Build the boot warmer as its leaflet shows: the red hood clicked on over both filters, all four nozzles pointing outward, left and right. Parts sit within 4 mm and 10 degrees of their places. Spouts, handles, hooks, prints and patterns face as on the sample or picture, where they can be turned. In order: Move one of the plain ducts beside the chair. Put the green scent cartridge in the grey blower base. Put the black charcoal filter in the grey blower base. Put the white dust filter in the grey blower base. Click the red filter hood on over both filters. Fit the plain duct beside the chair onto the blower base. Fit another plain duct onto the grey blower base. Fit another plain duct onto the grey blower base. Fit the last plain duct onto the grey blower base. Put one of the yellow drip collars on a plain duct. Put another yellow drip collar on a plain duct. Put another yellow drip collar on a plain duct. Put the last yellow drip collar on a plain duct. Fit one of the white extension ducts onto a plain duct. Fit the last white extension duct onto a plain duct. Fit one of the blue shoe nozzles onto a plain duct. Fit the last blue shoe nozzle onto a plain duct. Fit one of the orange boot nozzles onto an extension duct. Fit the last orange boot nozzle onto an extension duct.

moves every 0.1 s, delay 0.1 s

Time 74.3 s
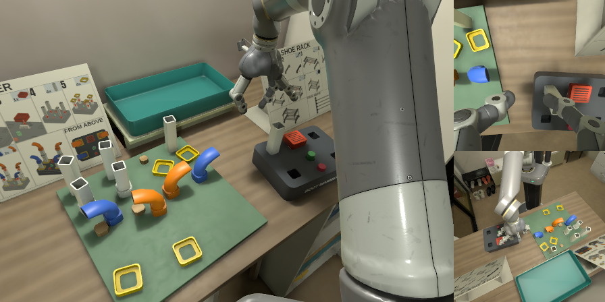C543 R521615426499600503587499550042t500466676i530623658m500532678r470624658e533517330

R449504506503501502500
R449505506503501502500
R449505507503500502500
R449507507503500502500
R449508507
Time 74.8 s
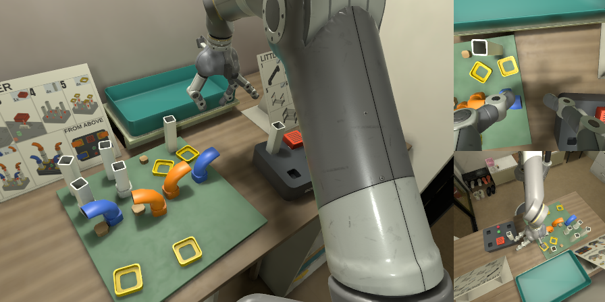C543 R490618429495600509587500549042t500466676i530625657m500532678r470625657e522523332

R452510506502500501500
R456512506503500501500
R465514504
R474515503501500502500
R484515503
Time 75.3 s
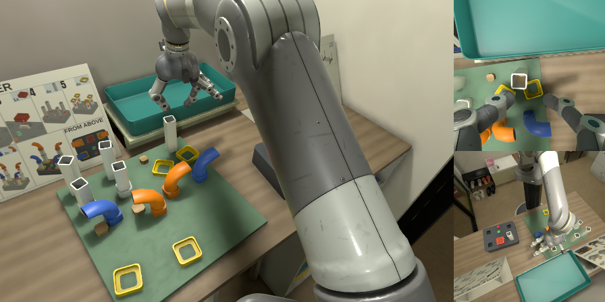C543 R469624431494599511587499549042t500466676i530625657m500532678r470625657e511533335

R492512502501500501500
R497507500
hold
hold
hold
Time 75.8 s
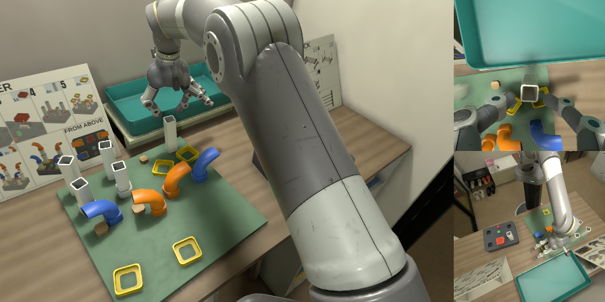C543 R465628431493599512587500549042t500466676i530625657m500532678r470625657e510535336

hold
R500504500
R501509500
R501513500
R500515500
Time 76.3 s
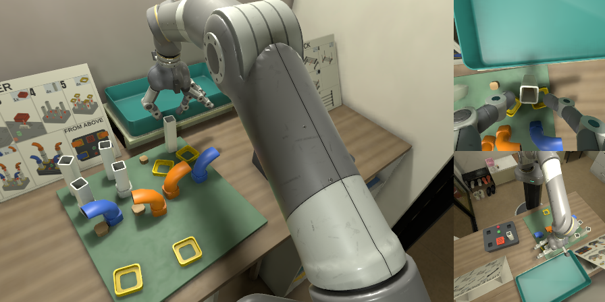C543 R466632431493599512587500549042t500466676i530625657m500532678r470625657e510536336

R500516500
R500515500
R501511500
R501508499
hold
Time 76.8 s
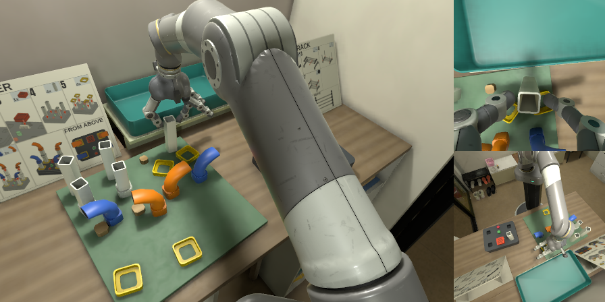C543 R466639431493599512587500549042t500466676i530625657m500532678r470625657e509538338

R500501500
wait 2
Rt500504500m500496500
Rt500507500m500494500
Rt500504499i500498502m500494499r500498502
Rt500502500i500500501m500498500r500500501
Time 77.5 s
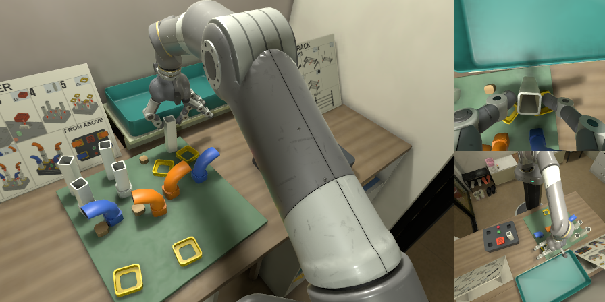C543 R466639431493599512587500549034t500470676i530625657m500528678r470625657e509538338

Rt500504500m500496500
hold
R500500500m500496500
Rt500504499m500493498
Rt500509497i500497503m500484495r500497503
Rt500514495i500493506m500477491r500493506
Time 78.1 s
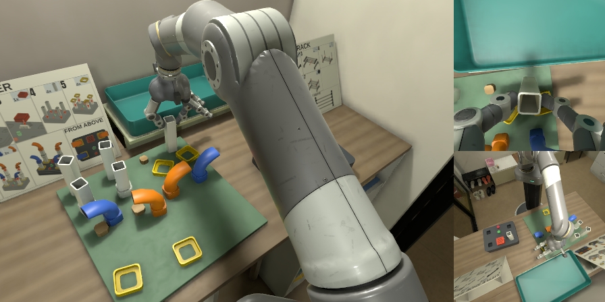C543 R465639431493599512587500549028t500473676i530623659m500524678r470623659e509538338

Ri500490508r500490508
Rt500516495i500491507m500477491r500491507
Rt500515495i500492506r500492506
Ri500493505r500493505
hold
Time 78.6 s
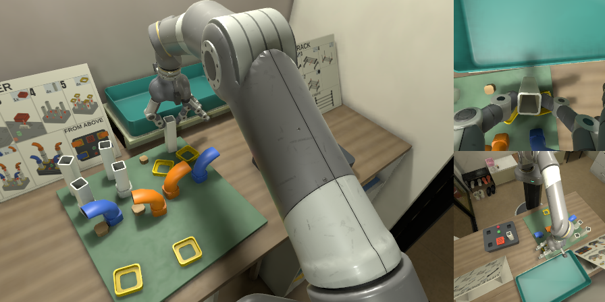C543 R465639431493599512587500549027t500473675i530611669m500524677r470611669e509538338

R500499500
R500493500
R501486500
R505478500
R512473501
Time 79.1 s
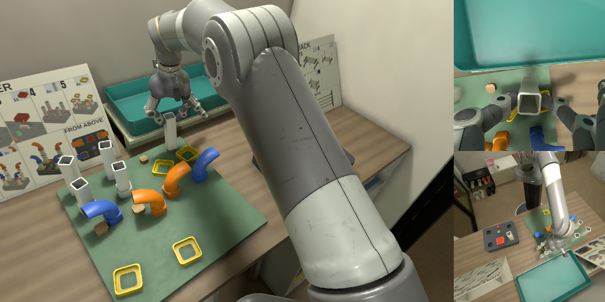C543 R466634431493599512587500548027t500473675i530608670m500524677r470608670e510536337

R526473502
R540476503
R548480504
R552484504
R553487504
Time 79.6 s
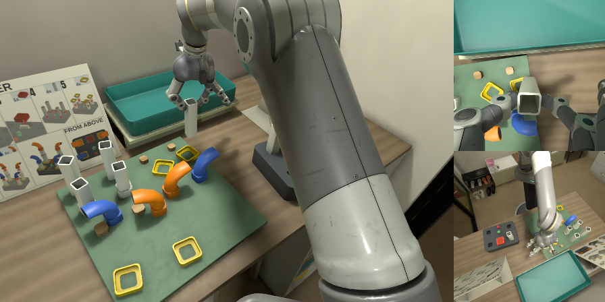C543 R491621434493599512587500549027t500473675i530608670m500524677r470608670e521526335

R553488504
R554490504
R554491504
R554492504
R554492504
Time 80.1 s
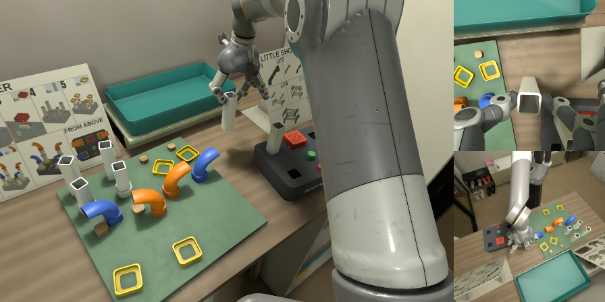C543 R517616437493599512587500549027t500473675i530608670m500524677r470608670e534521334

R554493504
R554494504
R554494504
R554495504
R555496505500499499500
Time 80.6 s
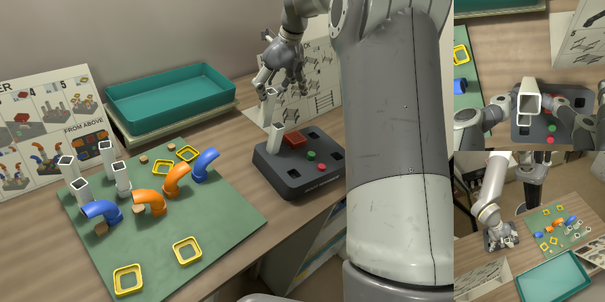C543 R550613441493599512587500549027t500473675i530608670m500524677r470608670e547521336

R555497504
R554498504
R554500504
R552505504
R548509504
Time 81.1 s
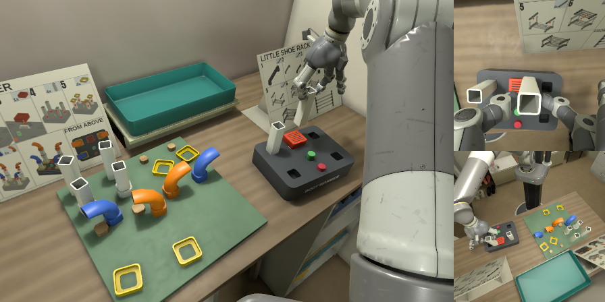C543 R580614444493599512587500550027t500473675i530608670m500524677r470608670e560528341

R535516503
R521522502
R508522501
R502516500
R499508499
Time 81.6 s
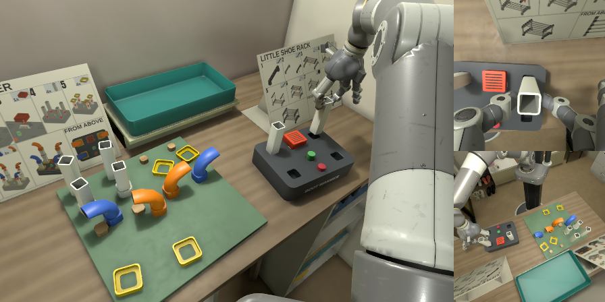C543 R588623445493599512587500550027t500473675i530608670m500524677r470608670e566534344

hold
hold
R500500500
hold
R501502500
R501504500
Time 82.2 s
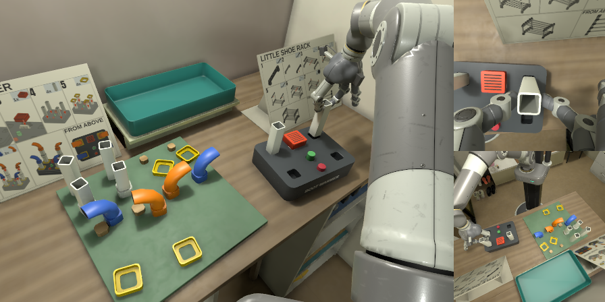C543 R588624445494599512587500549027t500473675i530608670m500524677r470608670e566534344

R500505500
R500505500
R500505500
R500505499
R500505499
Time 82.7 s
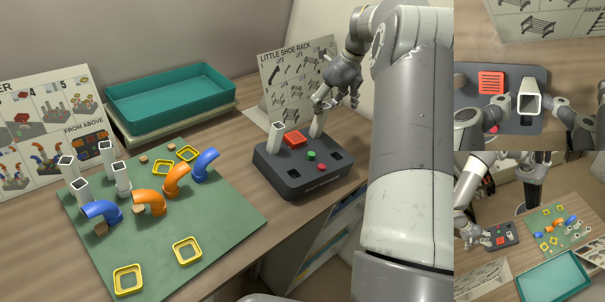C543 R588627445494599512587500549027t500473675i530608670m500524677r470608670e566534345

R500507500
R500508500
R500509500
R500509500
R500510500
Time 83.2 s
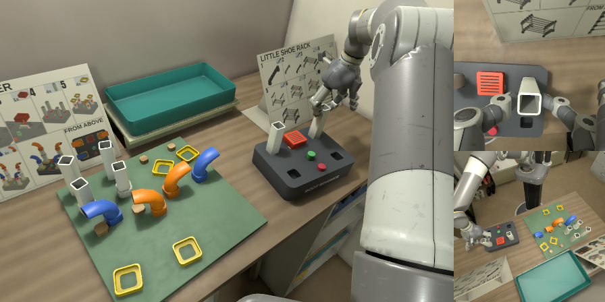C543 R588629445494599512587499549027t500474675i530608670m500524677r470608670e566535345

R500510500
R500510500
R500510500
R500510500
R500510500
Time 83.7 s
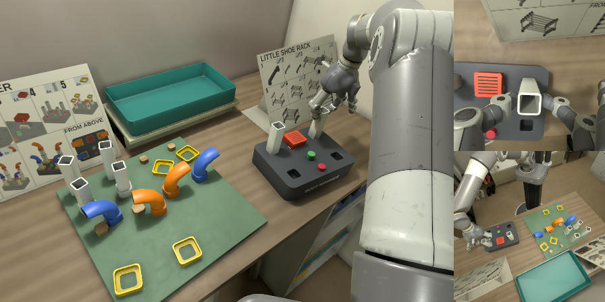C543 R588632445494599512587499549027t500474675i530608670m500524677r470608670e566536345

R500510500
hold
hold
hold
hold
